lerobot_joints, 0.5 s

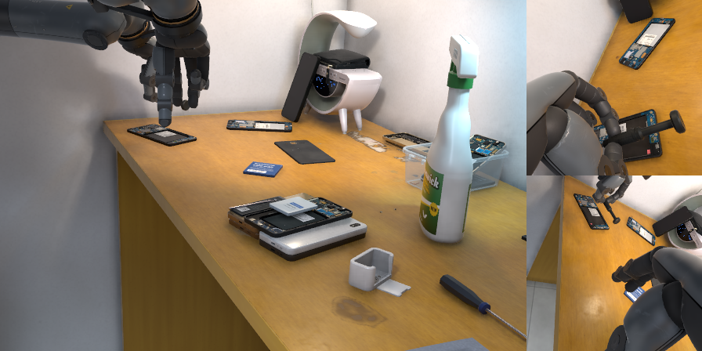R joints -25 98 -19 136 45 -19 22, 383 -280 152, 1 0 -100, 77 64 1, 96, tips 17 -13 122, 29 106 123, 6 107 125, -13 41 67. L joints 29 11 -58 85 -8 -88 88, 550 -1 87, 1 1 -100, -91 -42 -1, 0, tips 17 -34 107, 25 -54 109, 6 -45 64, -14 -43 56. Torso joints 723. Base. Camera -174 -1048 377, 65 68 -32, 73 -68 4
{"right_j1.pos": -25.1, "right_j2.pos": 97.5, "right_j3.pos": -19.2, "right_j4.pos": 136.4, "right_j5.pos": 45.3, "right_j6.pos": -18.6, "right_j7.pos": 21.8, "right_grip.pos": 100, "right_thumb_x.pos": 16.9, "right_thumb_y.pos": -13.0, "right_thumb_z.pos": 121.8, "right_index_x.pos": 29.1, "right_index_y.pos": 106.0, "right_index_z.pos": 123.5, "right_middle_x.pos": 5.6, "right_middle_y.pos": 107.0, "right_middle_z.pos": 124.6, "right_ring_x.pos": -13.1, "right_ring_y.pos": 40.6, "right_ring_z.pos": 67.2, "left_j1.pos": 28.9, "left_j2.pos": 11.1, "left_j3.pos": -57.8, "left_j4.pos": 84.7, "left_j5.pos": -7.5, "left_j6.pos": -88.2, "left_j7.pos": 87.7, "left_grip.pos": 0, "left_thumb_x.pos": 17.2, "left_thumb_y.pos": -34.0, "left_thumb_z.pos": 107.5, "left_index_x.pos": 24.6, "left_index_y.pos": -54.5, "left_index_z.pos": 108.6, "left_middle_x.pos": 5.6, "left_middle_y.pos": -44.8, "left_middle_z.pos": 63.8, "left_ring_x.pos": -13.6, "left_ring_y.pos": -42.8, "left_ring_z.pos": 56.4, "t1.pos": 722.7, "forward.pos": 0.0, "left.pos": 0.0, "turn_left.pos": 0.0}

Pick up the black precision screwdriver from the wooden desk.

{"right_j1.pos": -31.0, "right_j2.pos": 91.8, "right_j3.pos": -13.2, "right_j4.pos": 135.7, "right_j5.pos": 41.6, "right_j6.pos": -19.1, "right_j7.pos": 25.2, "right_grip.pos": 100, "right_thumb_x.pos": 16.8, "right_thumb_y.pos": -12.7, "right_thumb_z.pos": 121.9, "right_index_x.pos": 29.1, "right_index_y.pos": 105.0, "right_index_z.pos": 123.5, "right_middle_x.pos": 5.6, "right_middle_y.pos": 106.0, "right_middle_z.pos": 124.6, "right_ring_x.pos": -13.1, "right_ring_y.pos": 40.3, "right_ring_z.pos": 66.5, "left_j1.pos": 29.3, "left_j2.pos": 11.0, "left_j3.pos": -57.8, "left_j4.pos": 85.3, "left_j5.pos": -5.1, "left_j6.pos": -86.7, "left_j7.pos": 87.7, "left_grip.pos": 0, "left_thumb_x.pos": 21.2, "left_thumb_y.pos": -45.9, "left_thumb_z.pos": 101.6, "left_index_x.pos": 23.6, "left_index_y.pos": -44.6, "left_index_z.pos": 102.1, "left_middle_x.pos": 5.6, "left_middle_y.pos": -44.9, "left_middle_z.pos": 63.1, "left_ring_x.pos": -13.4, "left_ring_y.pos": -42.4, "left_ring_z.pos": 56.7, "t1.pos": 722.0, "forward.pos": 0.0, "left.pos": 0.0, "turn_left.pos": 0.0}
